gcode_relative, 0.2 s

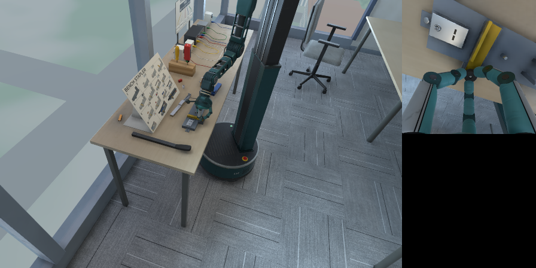R 337 260 44, 0 0 -100, -60 -80 0, 16, tips 0 -14 152, 16 9 152, -13 8 151. Base. Camera 635 1296 1024, -19 -66 -72, -98 21 7

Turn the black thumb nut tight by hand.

G91 G1 X0.0 Y0.0 Z0.0 A0.0 B0.0 C0.0 S3.5
M100 (thumb) 0.0 -14.2 7.1
M100 (index) 19.6 11.1 12.1
M100 (middle) -18.2 9.6 11.6
